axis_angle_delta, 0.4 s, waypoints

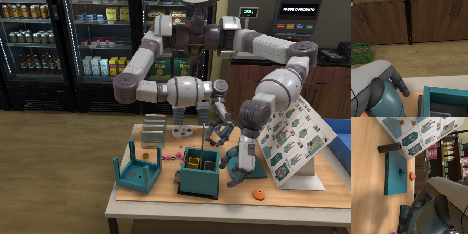R 648 68 92, 50 -54 -68, 74 67 0, 23, tips 21 28 153, 23 88 155, 9 55 79. L 883 94 103, -21 -43 -88, -90 -26 34, 34, tips 21 -21 153, 21 -96 155, 9 -55 93. Base. Camera 1608 -92 764, -87 -1 -50, -2 100 1

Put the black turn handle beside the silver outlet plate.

right position: 4.4 -4.6 7.6; rotation: 0.68 0.47 -0.56 28.9; gripper: 0.8; thumb: 0.2 1.3 -0.3; index: 0.2 -1.3 -0.3; middle: 0.0 0.0 0.0
left position: 0.0 0.0 0.0; gripper: 3.4; thumb: 0.0 0.0 0.0; index: 0.0 0.1 0.0; middle: 0.0 0.0 0.0
base: 0.0 0.0 0.0
